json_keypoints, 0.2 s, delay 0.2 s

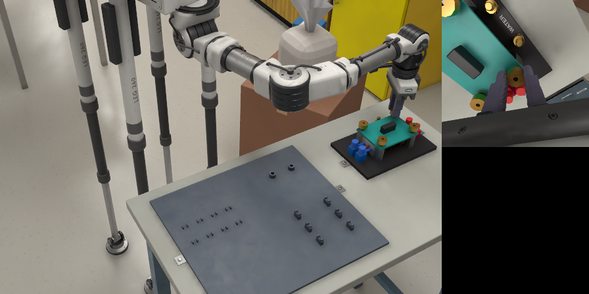R 705 319 82, 0 0 -100, -75 66 0, 23. Base. Camera 1258 -885 1038, -54 52 -66, 70 72 0
{"arm": {"points": [704.7, 319.3, 202.0, 720.6, 305.1, 82.0, 688.4, 333.8, 82.1]}, "base": [0.0, 0.0, 0.000]}

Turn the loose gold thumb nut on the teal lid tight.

{"arm": {"points": [704.7, 319.0, 202.0, 703.0, 300.8, 81.9, 706.4, 337.8, 82.0]}}
